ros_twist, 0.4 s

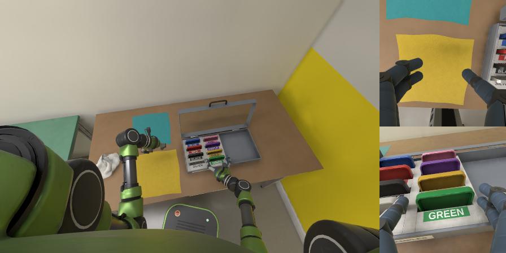R 458 -89 910, 86 27 -44, 30 -95 0, 108, tips 0 -63 146, 12 63 146, -12 62 147. L 404 270 1032, 16 6 -98, 33 -94 0, 60, tips 0 39 146, 12 -39 147, -12 -38 147. Base. Camera 100 13 1825, 52 10 -85, 19 -98 0

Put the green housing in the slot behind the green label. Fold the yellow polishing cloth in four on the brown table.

right_twist: {linear: {x: -0.006, y: 0.011, z: 0.146}, angular: {x: -0.17, y: 0.30, z: -0.02}}
right_gripper: {position: 0.109}
right_thumb: {thumb_x: 0.000, thumb_y: 0.000, thumb_z: 0.000}
right_index: {index_x: 0.000, index_y: 0.000, index_z: 0.000}
right_middle: {middle_x: 0.000, middle_y: 0.000, middle_z: 0.000}
left_twist: {linear: {x: 0.000, y: 0.000, z: 0.000}, angular: {x: 0.00, y: 0.00, z: 0.00}}
left_gripper: {position: 0.060}
left_thumb: {thumb_x: 0.000, thumb_y: 0.000, thumb_z: 0.000}
left_index: {index_x: 0.000, index_y: 0.000, index_z: 0.000}
left_middle: {middle_x: 0.000, middle_y: 0.000, middle_z: 0.000}
cmd_vel: {linear: {x: 0.000, y: 0.000}, angular: {z: 0.000}}
